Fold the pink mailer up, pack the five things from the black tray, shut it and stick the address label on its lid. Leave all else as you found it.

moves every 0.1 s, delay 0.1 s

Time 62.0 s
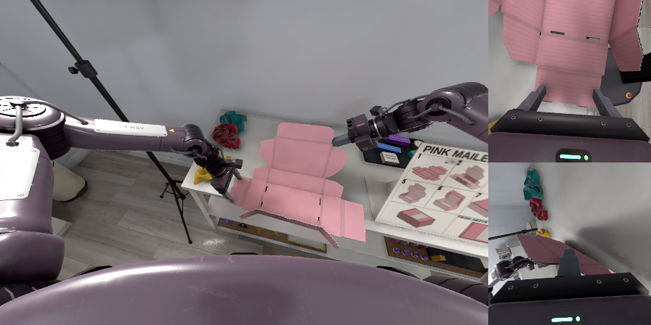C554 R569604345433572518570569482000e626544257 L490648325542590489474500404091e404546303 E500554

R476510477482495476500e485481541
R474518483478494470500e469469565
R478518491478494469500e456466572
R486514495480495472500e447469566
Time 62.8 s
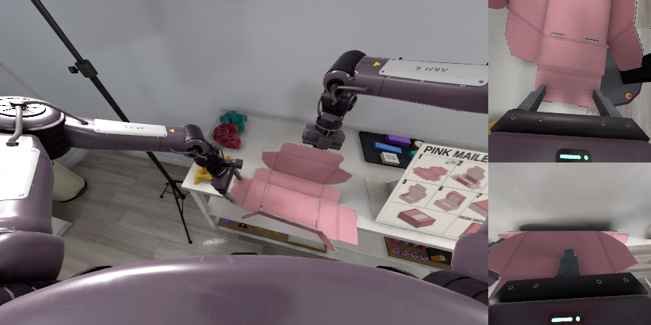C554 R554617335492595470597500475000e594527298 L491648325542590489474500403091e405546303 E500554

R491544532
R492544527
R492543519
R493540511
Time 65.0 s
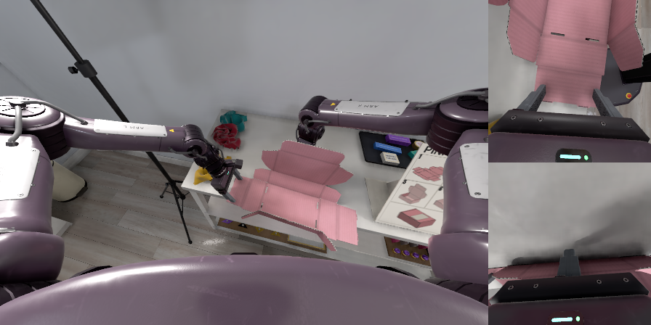C554 R548643335491596473595499468000e592540301 L490648325542590489474500403091e404546303 E500554

R494489482512500496500
R496495489508500497500
hold
R499500499500499500500
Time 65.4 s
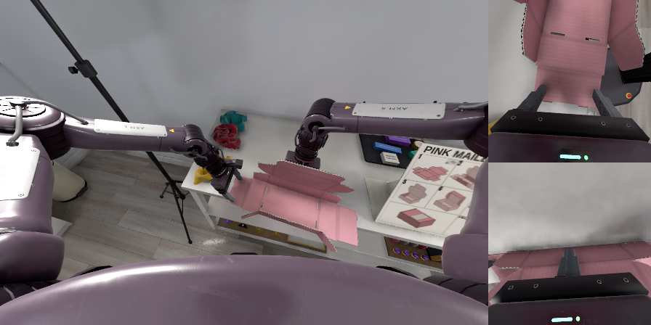C554 R545637328496599487594500467000e600537296 L490648325542590489473500404091e404546303 E500554

hold
hold
R498501491505500498500
R495502483511500496500
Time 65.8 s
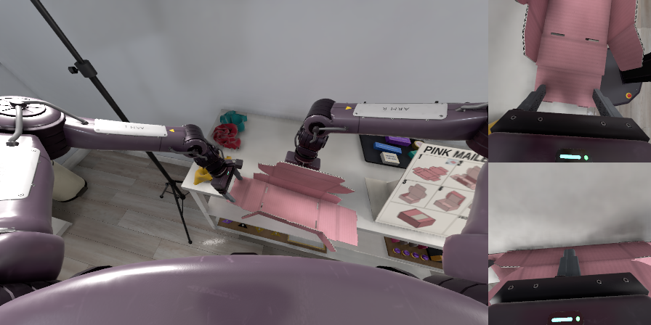C554 R545637328496599488595500468000e600537296 L490648325542590489473500404091e404546303 E500554

R493504480509500497500
R494508481504500499500
R496513486
R498516492
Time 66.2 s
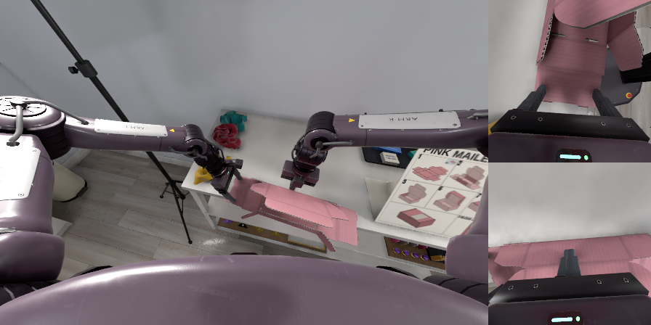C554 R543639321500600501594500467000e603537294 L490648325542590488473500404091e404546303 E500554

R499516496
R499519497
hold
R500517496
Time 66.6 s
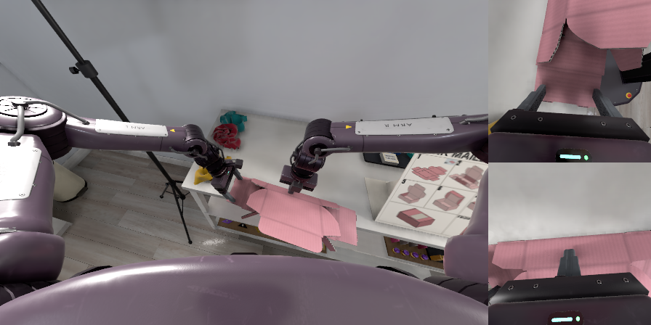C554 R542642320500600502594500467000e603539295 L490648325542590489473500404091e405546304 E500554

hold
hold
hold
hold
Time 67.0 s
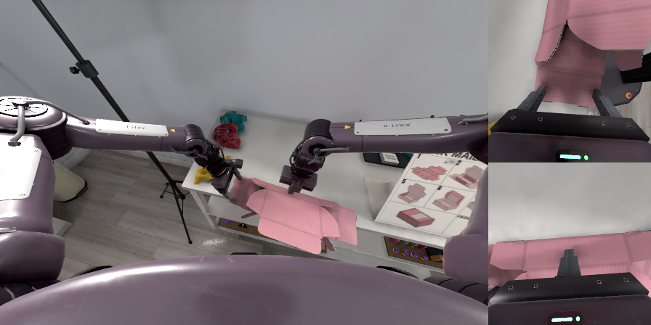C554 R542642320500600501595500467000e603539295 L490648326542590488473500404091e405546304 E500554

hold
R500513498
R502504500
R504494505e499493499
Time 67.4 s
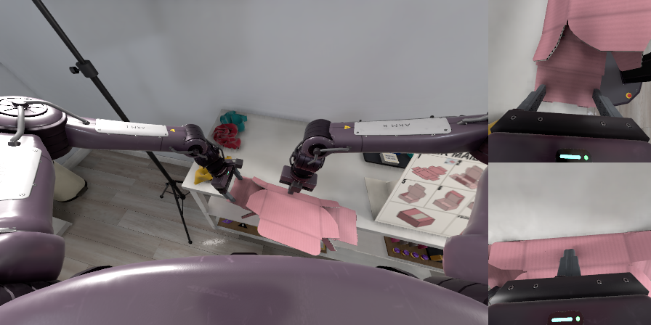C554 R542642320500600501595500467000e602539295 L490648326542590488473500404091e405546304 E500554

R507490511
R510489516
R511493516498500500500
R509497516497500501500
